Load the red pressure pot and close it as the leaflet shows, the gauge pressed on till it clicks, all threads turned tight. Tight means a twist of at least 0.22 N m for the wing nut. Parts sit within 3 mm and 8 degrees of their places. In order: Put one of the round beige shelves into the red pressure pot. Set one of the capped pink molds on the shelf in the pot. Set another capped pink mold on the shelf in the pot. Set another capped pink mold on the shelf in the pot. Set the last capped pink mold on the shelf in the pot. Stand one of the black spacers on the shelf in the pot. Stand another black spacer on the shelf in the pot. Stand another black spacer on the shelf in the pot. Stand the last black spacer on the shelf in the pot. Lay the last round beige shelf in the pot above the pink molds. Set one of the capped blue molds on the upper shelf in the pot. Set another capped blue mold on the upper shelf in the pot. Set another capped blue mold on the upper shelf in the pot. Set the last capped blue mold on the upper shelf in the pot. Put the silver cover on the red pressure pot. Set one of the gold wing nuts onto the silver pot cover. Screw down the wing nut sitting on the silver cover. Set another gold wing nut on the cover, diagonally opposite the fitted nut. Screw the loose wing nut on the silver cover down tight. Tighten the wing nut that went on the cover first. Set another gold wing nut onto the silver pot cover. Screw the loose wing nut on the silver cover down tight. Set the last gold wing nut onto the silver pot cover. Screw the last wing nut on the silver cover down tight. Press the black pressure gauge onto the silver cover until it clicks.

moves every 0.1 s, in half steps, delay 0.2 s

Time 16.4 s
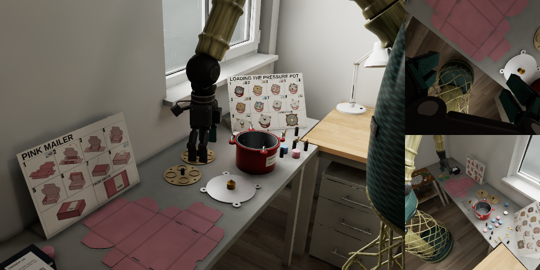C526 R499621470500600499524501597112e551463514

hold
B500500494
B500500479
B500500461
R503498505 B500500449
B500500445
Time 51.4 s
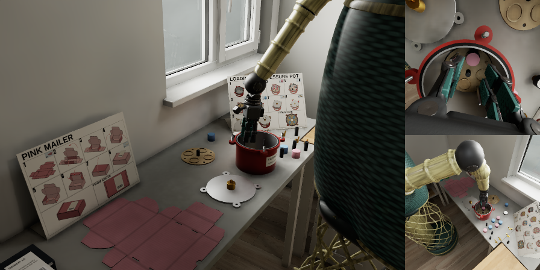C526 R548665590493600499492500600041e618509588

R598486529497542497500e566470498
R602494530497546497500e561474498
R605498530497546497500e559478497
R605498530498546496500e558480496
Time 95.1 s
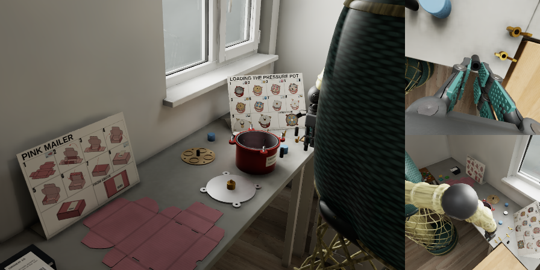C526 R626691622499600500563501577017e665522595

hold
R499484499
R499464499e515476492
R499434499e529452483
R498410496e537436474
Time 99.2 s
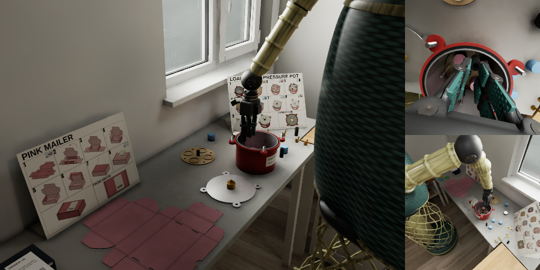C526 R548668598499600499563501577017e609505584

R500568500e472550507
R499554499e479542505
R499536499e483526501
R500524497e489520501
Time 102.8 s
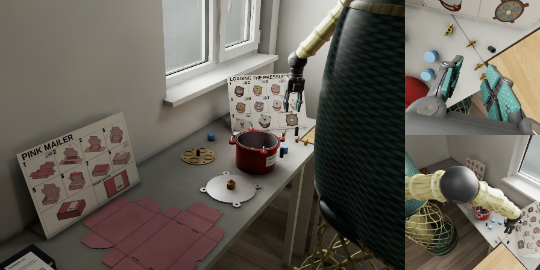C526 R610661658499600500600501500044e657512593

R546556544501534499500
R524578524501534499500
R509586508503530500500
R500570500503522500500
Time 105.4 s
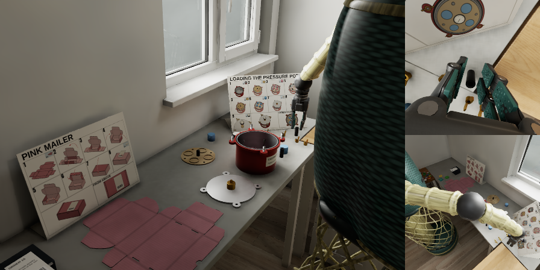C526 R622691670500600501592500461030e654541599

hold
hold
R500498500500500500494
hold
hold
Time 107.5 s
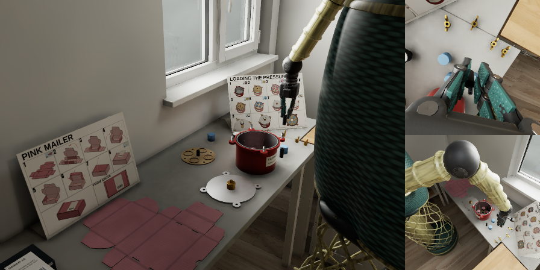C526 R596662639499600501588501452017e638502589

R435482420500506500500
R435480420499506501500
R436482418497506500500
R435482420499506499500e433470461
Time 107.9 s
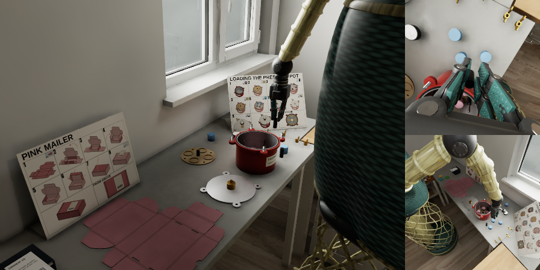C526 R582658621500600502586501448017e622493582

R435482420500508500500
R435482420500508500500
R435482420500506500500
R436482421499506501500
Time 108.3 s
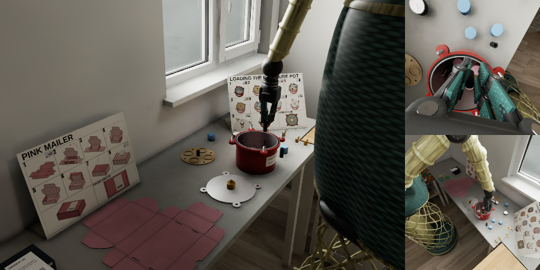C526 R568654604500600501582501443017e606486573

R438488423499506501500
R447508433497506500500
R459530450499506499500
R474540472500506500500e461530495
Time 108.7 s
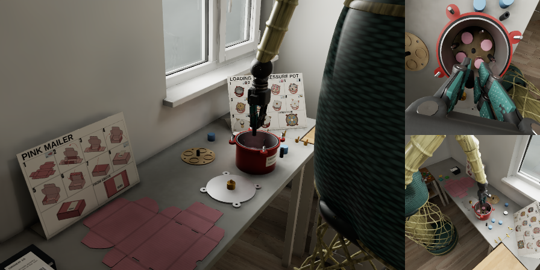C526 R554651587500600501580501440017e590481562

R491536489e481528507
R500520497e495516509
Re499504504
hold
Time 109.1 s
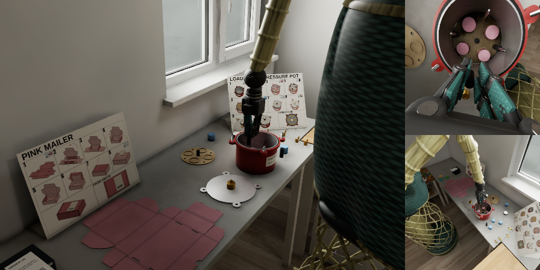C526 R549659582500600501578500437017e581486559

hold
hold
R501500501
R503500503
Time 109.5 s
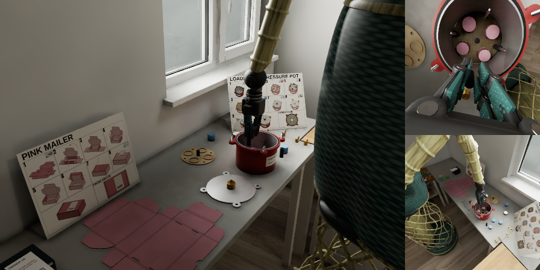C526 R549659581500600501578501437017e581486560

R503500503
hold
hold
R500512503
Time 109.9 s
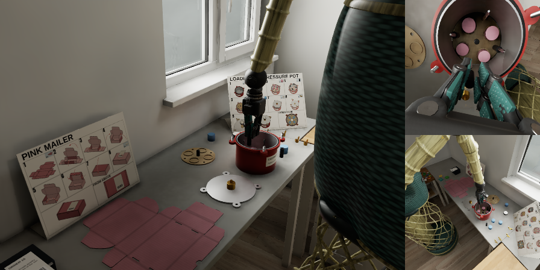C526 R550659582500600501578501437017e581487560

R500522503
R499530501
R500530500
R500534497
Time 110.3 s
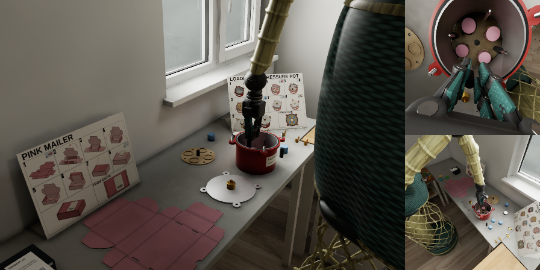C526 R550663583500600501578501437017e580489561

R499536499
R500554500
R500568500
R500566500
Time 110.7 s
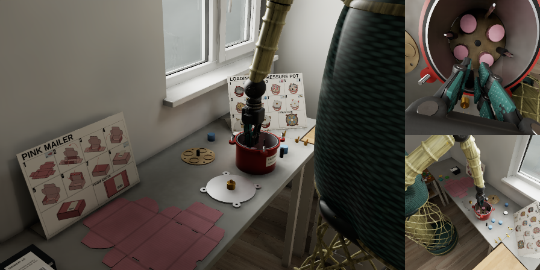C526 R549671582500600501578500437017e577495563

R499552501
R500536500
R499522501
R499510501
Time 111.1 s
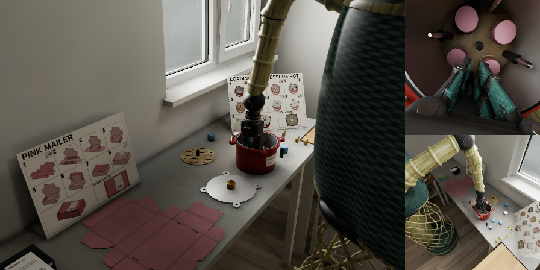C526 R550684582500600501578500437016e572507565

hold
hold
R499500499500502500510
R499500499500502500507
hold
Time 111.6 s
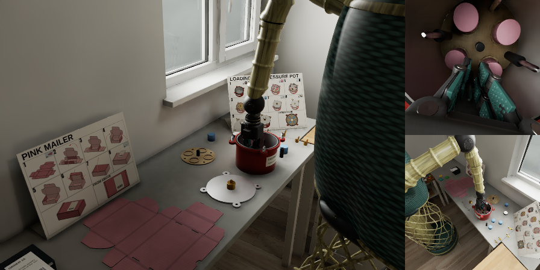C526 R550686582500600501578500437016e571510566

R500498500
R500494500
R501482501
R501462499
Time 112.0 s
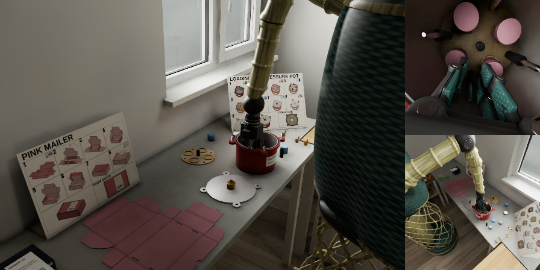C526 R549686582500600501577500437026e571510566

R501432499
R503408500500496500500
R520406510500482500500
R544418523500466500521e584430517
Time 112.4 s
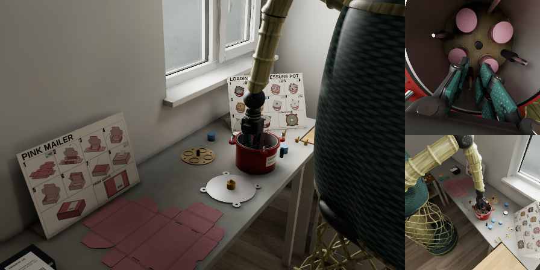C526 R550678583500600501577501436023e574503564

R570448539500450500500e606456541
R589472551497436500500e616478553
R596486554499428499500e622492556
R596486552500428500500e629498554
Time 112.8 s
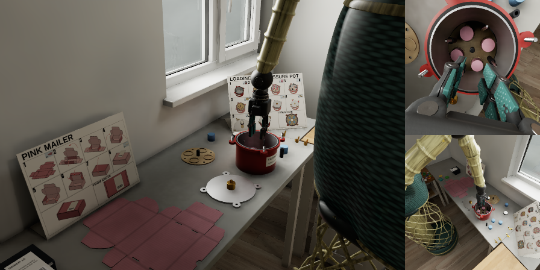C526 R558661587499600502590501457045e590488566

R595488550500428500500e633504550
R590494549500426500500e633512544
R573516541501428499500e608530541
R554538530501434499500e574544537
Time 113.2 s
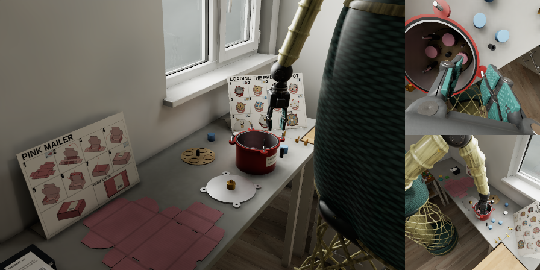C526 R580658599499600500600501510044e618487578

R528542517501450499500e535542526
R507532504500470500500e508530515
R499514499500486500500e495514506
Re492502500
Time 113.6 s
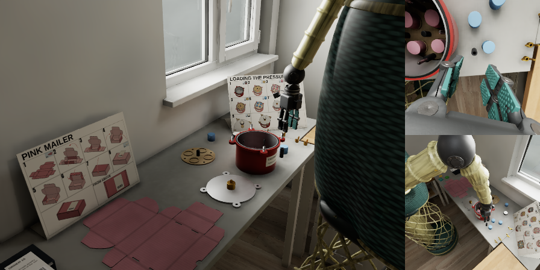C526 R592664606499600500584501555044e637495586

hold
hold
R499500499
hold
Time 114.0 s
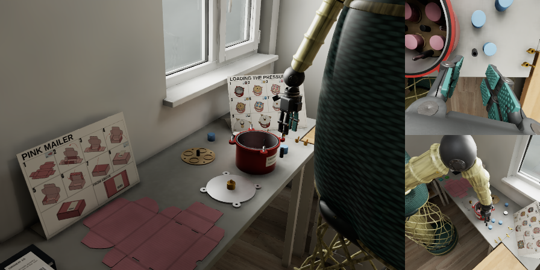C526 R592666605499600500580501560044e636496586

R497498497
R496498496
hold
hold
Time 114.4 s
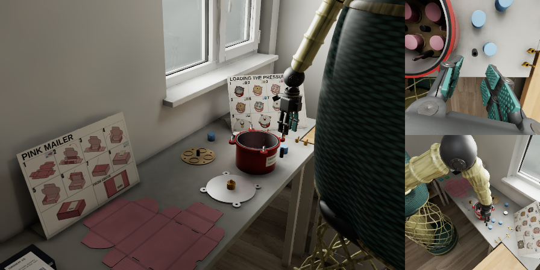C526 R592666605499600500580501560044e636496586

R499502499500500500486
R500516500e493514505
R500536500e482528511
R501564501e466550517
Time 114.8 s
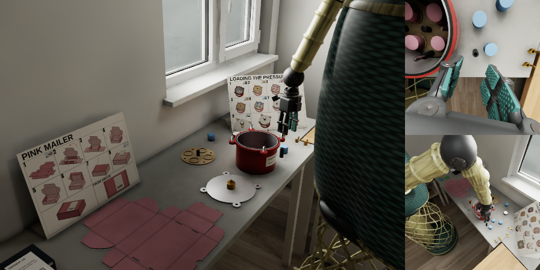C526 R592666605499600500580501560041e635496586

R503586503e453566519
R504584501e453566517
R503566500e462554512
R501548499e469540507
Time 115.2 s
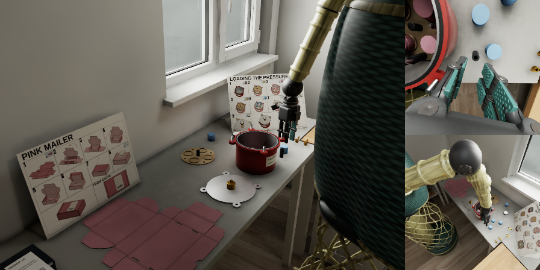C526 R592679605499600500580501560030e629507590

R500534497e478530504
R497516500e486514501
R500506500e494504500
Re497500500
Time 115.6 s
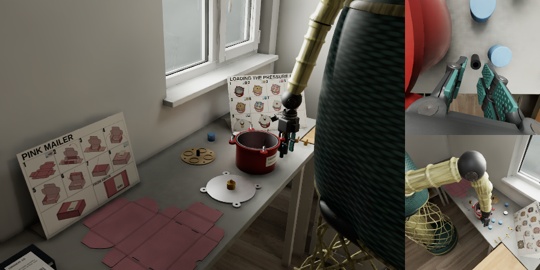C526 R592691605499600500580501560030e623516592

hold
R499498499
R499498499501500499482
hold
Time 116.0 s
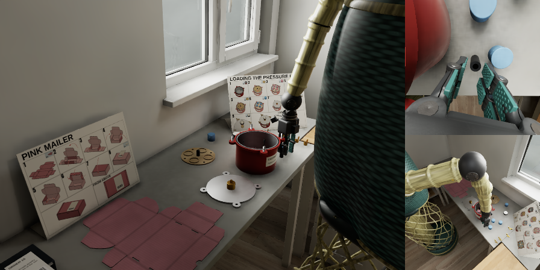C526 R592692605499600500580501560030e622517592

R499500499500500500500
R500500500
hold
R500500500500500500494
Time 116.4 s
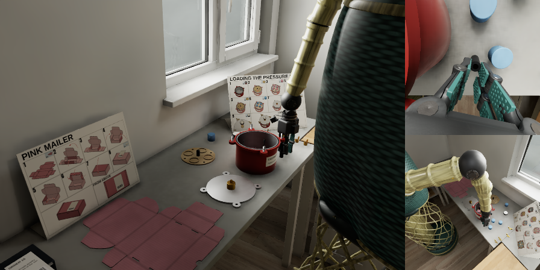C526 R592691605499600500580500560017e621517592

hold
hold
R499484499
R499466499
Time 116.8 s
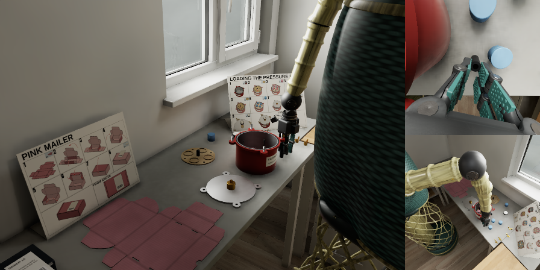C526 R592691605499600500580501560016e621517592

R499438499e542452492
R499414499
R500400497500502500500
R493400496499508499500
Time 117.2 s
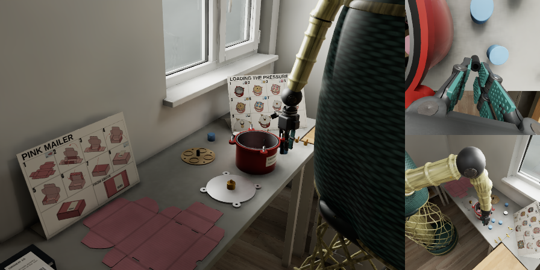C526 R592684605499600500580501560016e625510590

R471408493499530499500e524434473
R447420490499554499500e484440467
R426440487500574500500
R416458483500586500500
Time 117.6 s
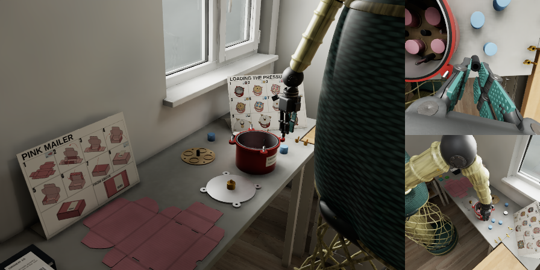C526 R590663605499600500586501551016e633494585

R416474483500592500500
R427490485500592500500e410488465
R449512491499584501500e422506476
R467530495499572501500e431520484
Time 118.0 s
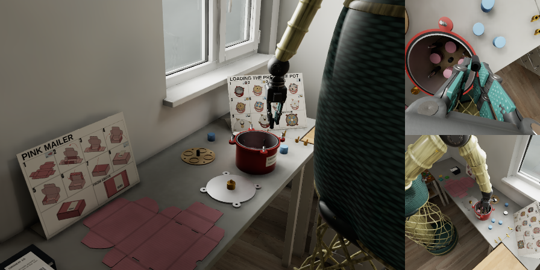C526 R573653602500600501600500492016e615485575

R483534498501552501500e453524493
R494524497501530501500e473516497
R500512497500514500500e487508499
Re497500500
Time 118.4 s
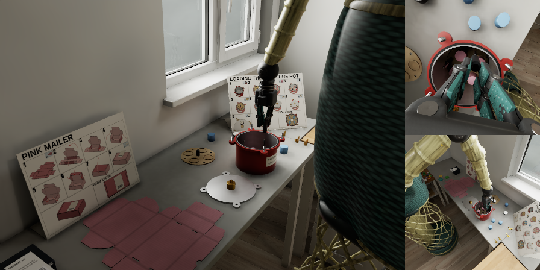C526 R564658601500600501581500442016e600488572

hold
hold
hold
hold
